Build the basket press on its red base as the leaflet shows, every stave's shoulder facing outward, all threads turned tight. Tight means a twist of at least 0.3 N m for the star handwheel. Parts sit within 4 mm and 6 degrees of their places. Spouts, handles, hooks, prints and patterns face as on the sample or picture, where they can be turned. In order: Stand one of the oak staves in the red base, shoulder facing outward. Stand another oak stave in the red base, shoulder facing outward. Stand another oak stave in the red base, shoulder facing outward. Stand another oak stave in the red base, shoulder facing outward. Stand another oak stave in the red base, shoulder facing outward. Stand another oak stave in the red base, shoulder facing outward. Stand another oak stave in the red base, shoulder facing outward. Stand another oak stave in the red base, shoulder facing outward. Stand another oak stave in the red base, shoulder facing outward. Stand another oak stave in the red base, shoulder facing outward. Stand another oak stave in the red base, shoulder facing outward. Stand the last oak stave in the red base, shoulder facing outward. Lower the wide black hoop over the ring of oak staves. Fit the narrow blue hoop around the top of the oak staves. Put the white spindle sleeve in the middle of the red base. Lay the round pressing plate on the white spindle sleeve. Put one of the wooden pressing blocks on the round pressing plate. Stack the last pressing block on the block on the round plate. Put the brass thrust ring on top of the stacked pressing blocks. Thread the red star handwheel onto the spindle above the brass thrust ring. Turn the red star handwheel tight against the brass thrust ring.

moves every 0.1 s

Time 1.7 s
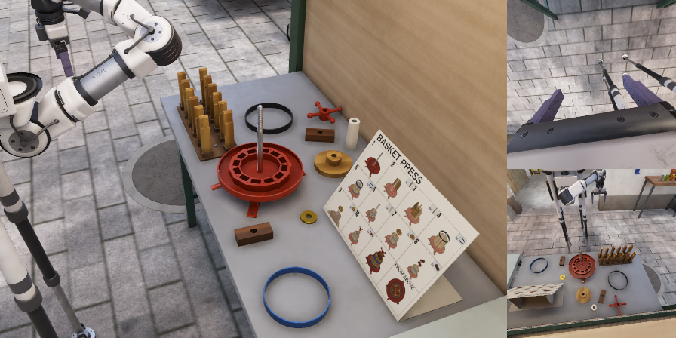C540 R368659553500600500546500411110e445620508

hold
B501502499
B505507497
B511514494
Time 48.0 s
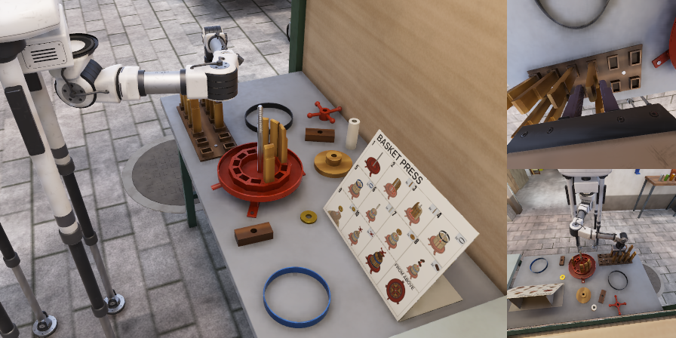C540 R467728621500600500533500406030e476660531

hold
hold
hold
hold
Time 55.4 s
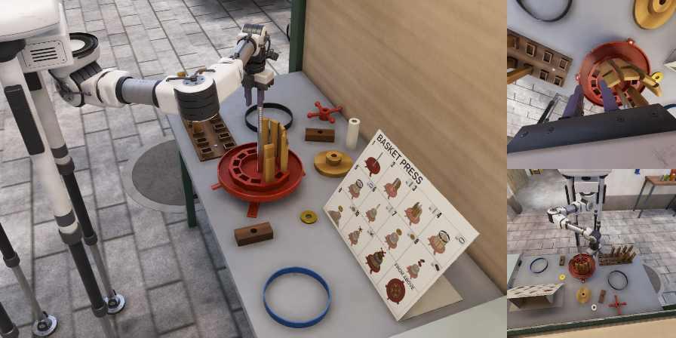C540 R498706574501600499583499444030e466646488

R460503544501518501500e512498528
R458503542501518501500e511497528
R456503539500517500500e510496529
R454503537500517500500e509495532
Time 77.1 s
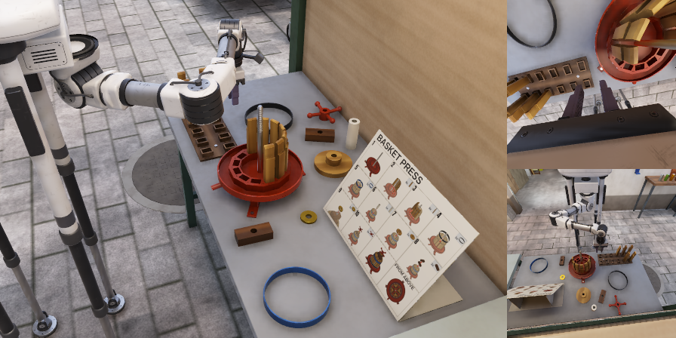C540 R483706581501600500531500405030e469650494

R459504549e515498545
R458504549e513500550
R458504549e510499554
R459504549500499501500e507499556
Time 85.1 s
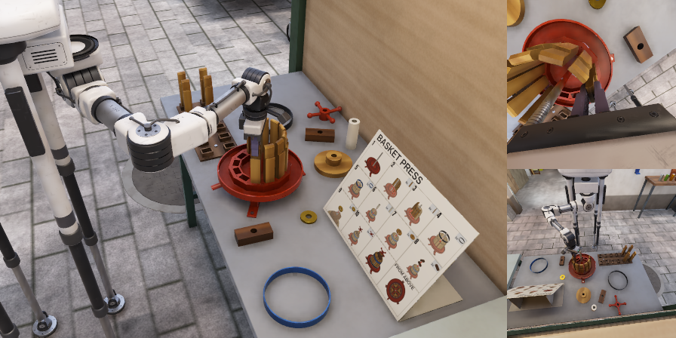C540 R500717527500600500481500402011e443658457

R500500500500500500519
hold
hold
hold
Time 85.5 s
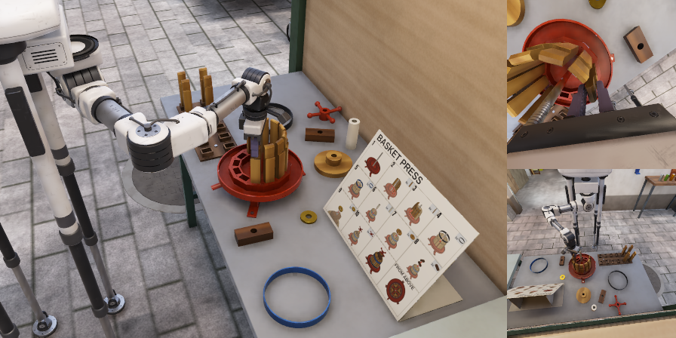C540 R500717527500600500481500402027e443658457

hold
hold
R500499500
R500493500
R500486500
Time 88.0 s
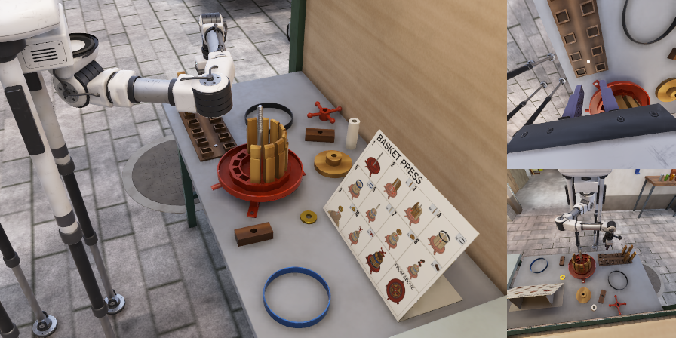C540 R468707597500600500593500536030e474654507

R489503544500464500500
R491501545501464500500
R491502545501463500500e503501545
R492502545501463500500e500498544
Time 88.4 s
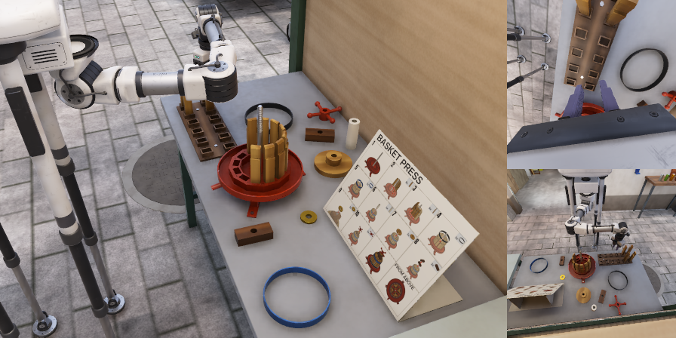C540 R463708616500600500560500580030e476656527

R492503545500464500500
R492503544500464500500
R492501544501464500500
R492502542501466500500e491501541
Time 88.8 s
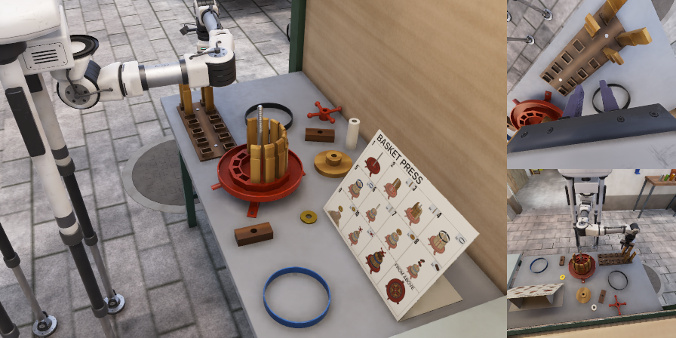C540 R460709634500600499517501599030e474657547

R493502537501470500500e491499534
R495504530501476500500e491499528
R496512520501483499500
R498518512500489499500
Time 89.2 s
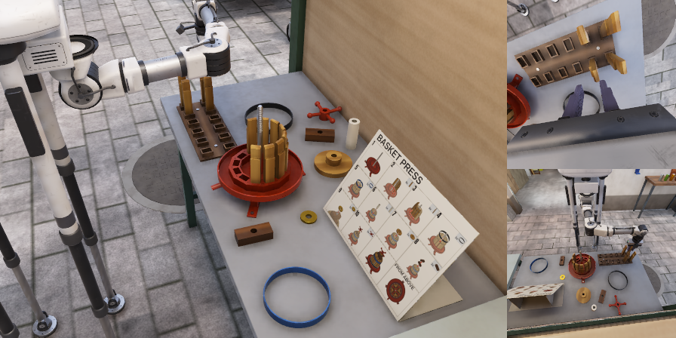C540 R457712649500600500473500596030e471658560

R499516506500495500500
R499513502
R500507500
hold
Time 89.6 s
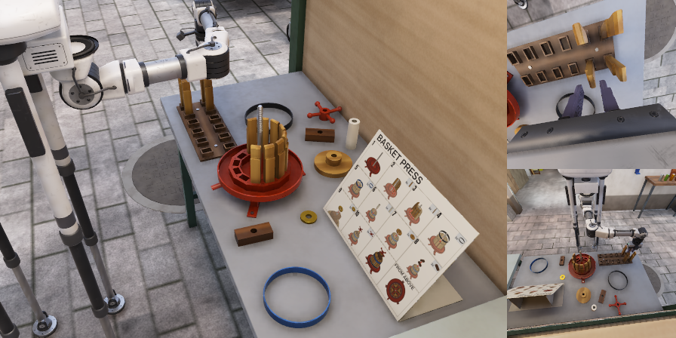C540 R457717651500600500469500595030e470661561

hold
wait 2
R499505500500498500500
R498512500500497500500e500503498
R498519500500497500500e500505498
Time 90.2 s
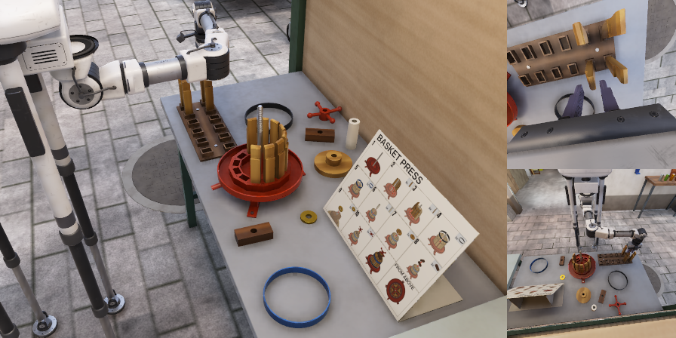C540 R457719651500600500467500595030e470661561

R499522500
R499520499
R500513500
R500507500
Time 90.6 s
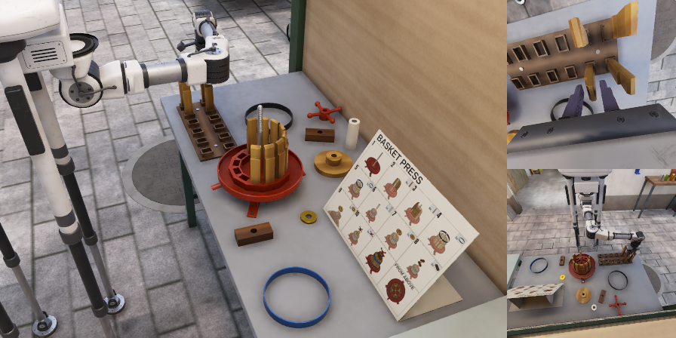C540 R456728651500600500465500594030e470665561

hold
hold
R500500500500500500470
hold
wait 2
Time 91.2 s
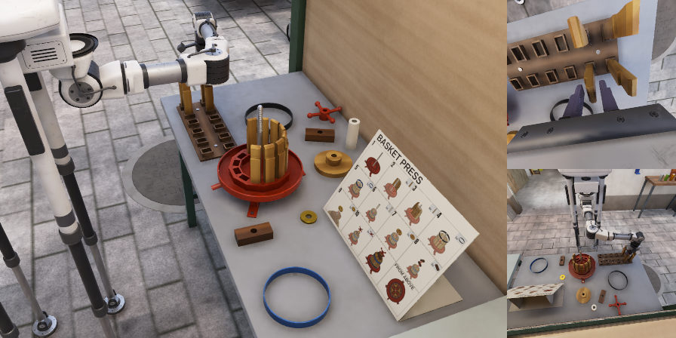C540 R456728651500600500465500594029e470665561

hold
hold
hold
hold
R500493500
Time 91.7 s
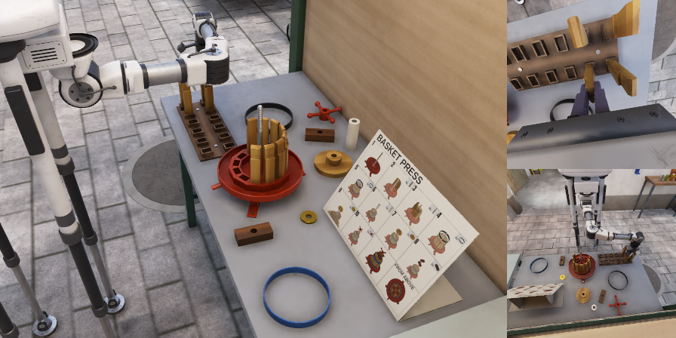C540 R456728651500600500465500594011e470665561

R500485500
R501475498500502500500
R501470494500504500500e503485494
R502475486500510500500e506484485
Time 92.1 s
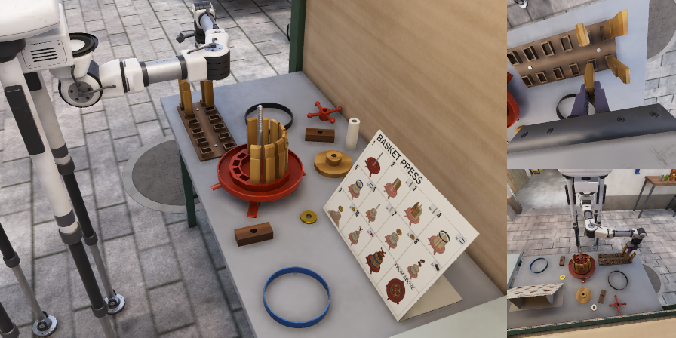C540 R456717649500600500470500595011e470661560

R503483478500517500500e508490477
R505489467500525500500e510495467
R506491458500531500500
R506493454500535500500
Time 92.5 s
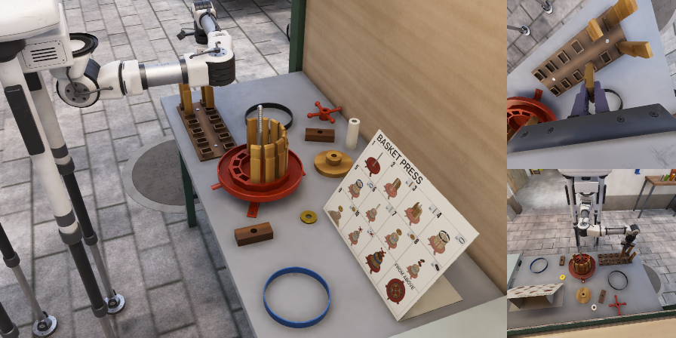C540 R459713633501600501510499600011e474658546

R506493453499536501500
R507492453499536501500e505496454
R509492453499536501500
R511492454500536500500
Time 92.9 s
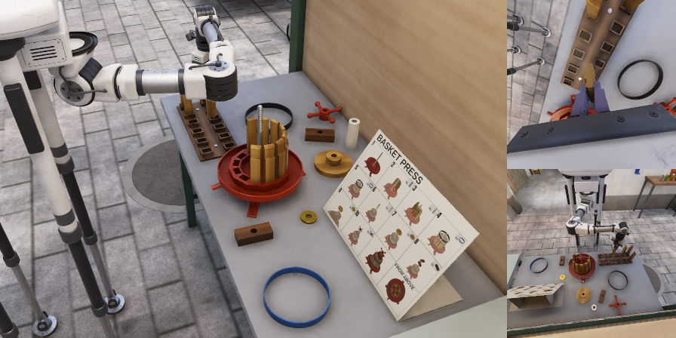C540 R462709613500600500560500580011e476657526

R512492454500536500500
R514491455499536500500e493490455
R516492456499536501500e491489455
R518492457500536501500e488494457
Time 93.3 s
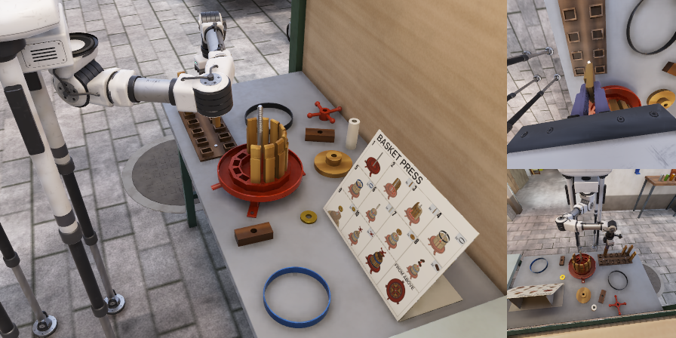C540 R468706596500600500590500544011e474655505

R520492458500536500500e486495457
R522493458499536500500e484495459
R523491459499536500500
R523492460500535500500
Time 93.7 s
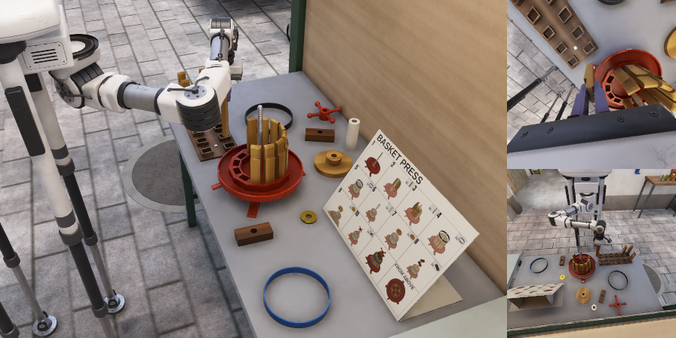C540 R478702575500600500599500484011e467653487

R523492462500534500500
R521493466500530500500e484493475
R518495470499526500500
R515501476499521500500
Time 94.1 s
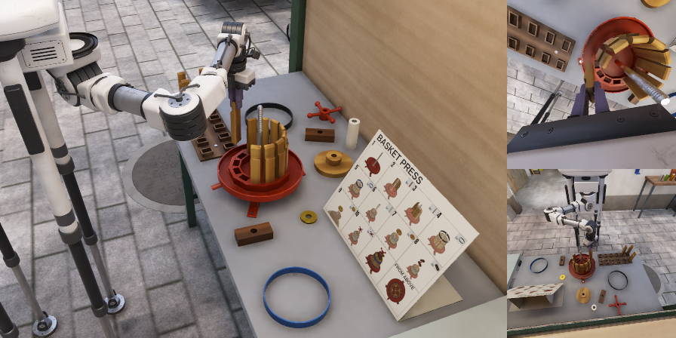C540 R487700561500600500583500444011e460650476

R512507483500515500500
R508515491500509500500
R505520496500504500500
R503518499
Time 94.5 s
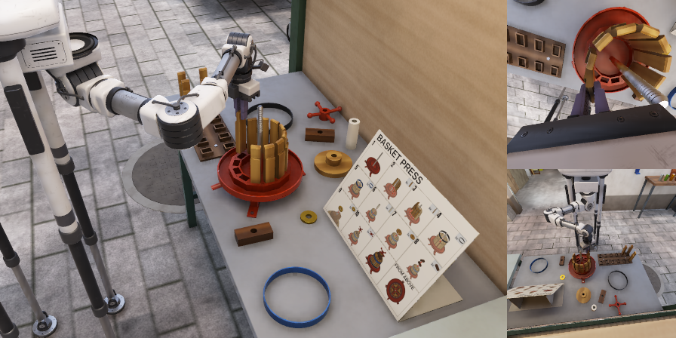C540 R490707557500600500575500434011e458654473

R502512500
R500505501500500500500
hold
hold
hold
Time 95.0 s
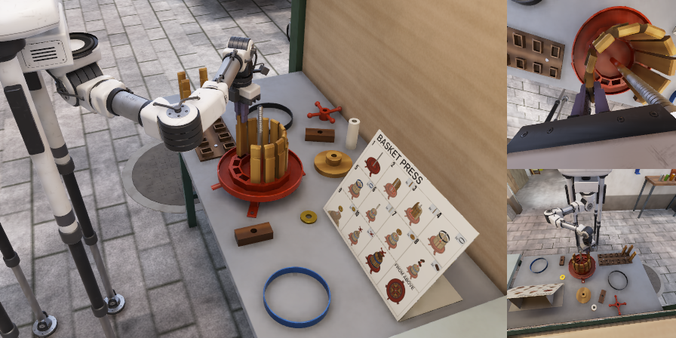C540 R490709557500600500575500434011e458656473

hold
R500502500500501500500
R500505501
R500507501500501500500e501499502
R500508501
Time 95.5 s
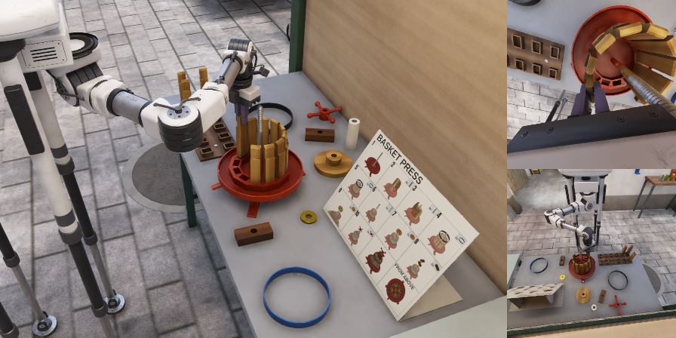C540 R490711557500600500575500433011e458656473

R500510500
R500513500
R500514500
R500512500
